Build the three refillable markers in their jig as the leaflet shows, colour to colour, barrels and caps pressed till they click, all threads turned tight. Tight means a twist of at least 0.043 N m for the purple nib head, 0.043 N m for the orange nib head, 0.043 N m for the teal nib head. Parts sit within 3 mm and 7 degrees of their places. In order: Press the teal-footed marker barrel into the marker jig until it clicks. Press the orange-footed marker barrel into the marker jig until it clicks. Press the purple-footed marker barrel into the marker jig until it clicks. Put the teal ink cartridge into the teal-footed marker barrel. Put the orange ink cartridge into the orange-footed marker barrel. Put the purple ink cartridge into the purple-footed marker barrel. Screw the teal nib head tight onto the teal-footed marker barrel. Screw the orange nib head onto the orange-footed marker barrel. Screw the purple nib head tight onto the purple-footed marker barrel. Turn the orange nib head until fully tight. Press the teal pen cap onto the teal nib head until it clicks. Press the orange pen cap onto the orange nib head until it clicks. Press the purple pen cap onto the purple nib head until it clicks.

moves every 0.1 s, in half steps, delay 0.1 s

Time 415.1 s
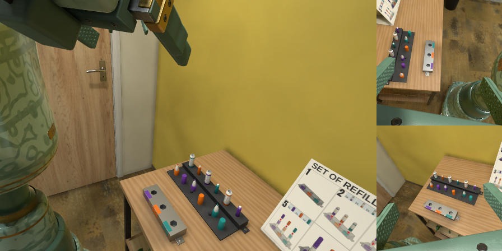C527 R493508315533553578593497463110e438534241 L456516450538564433412503453110e379522504

hold
hold
B504508498
B510520496
B516530494
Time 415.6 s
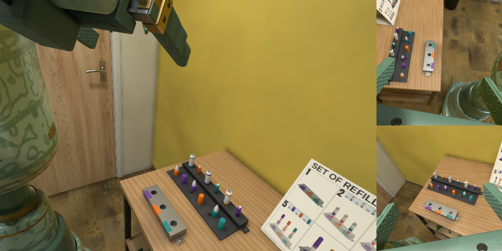C527 R493508316533552579593497463110e438534245 L457515452538564433412503453110e380522508

B516531494
B512522495
hold
hold
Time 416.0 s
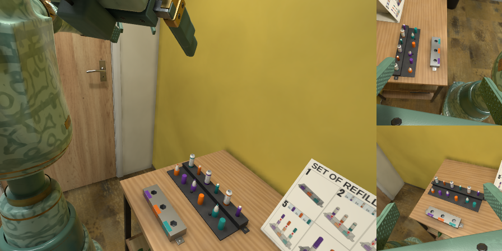C527 R495508329534553577592497461110e439534254 L461517466537563432411502455110e384522518

B500500500
hold
B502503500
B502505499
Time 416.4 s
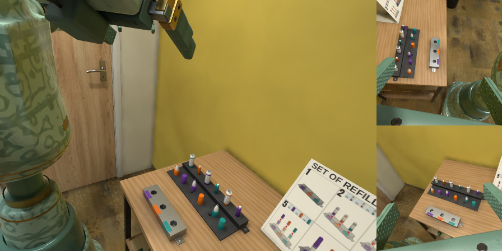C527 R494508327534553578592497461110e438534255 L461516463537564432411503455110e385522519

B503506499
B503505499
B503506499
B503507498
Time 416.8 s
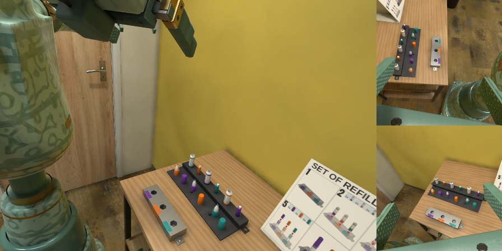C527 R495508329534553578592497461110e439534257 L461516466536564432411503455110e386522522

B504508498
B504508498
B504508499
B505509498
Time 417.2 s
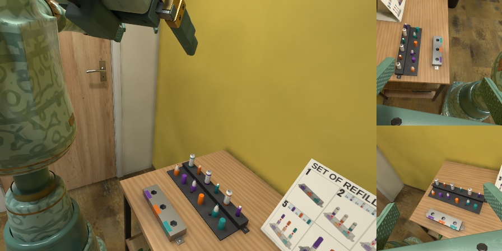C527 R495508333535553578592497461110e439534261 L463516469536564432411503455110e387522525

B505509498
B505510498
B505510498
B505510498
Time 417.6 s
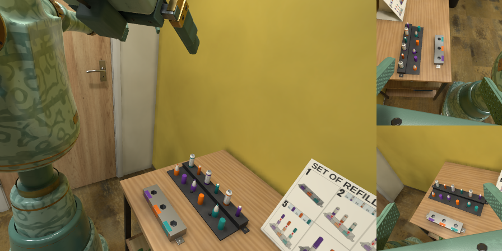C527 R496508337535553577592497460110e439534265 L464516473536564432410503456110e389522530

B505509498
B505510498
B505510498
B505510498
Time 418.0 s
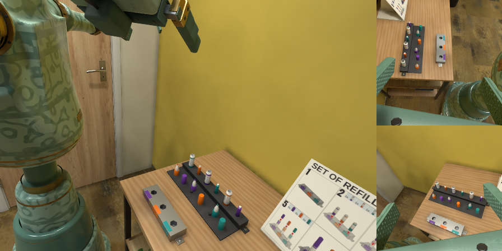C527 R497508340536553577591497460110e439534268 L465516477535564432410503456110e390522533

B505509498
B505509498
B505508498
B504508498
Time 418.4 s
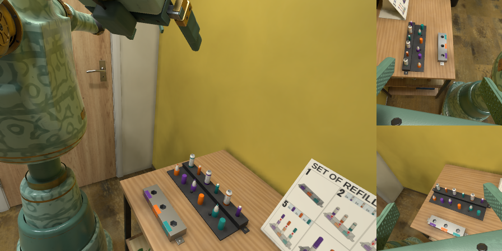C527 R497508344536553577591497459110e440534273 L467516481535564431410503457110e392522539

B504508499
B504507499
B503506499
B503505499
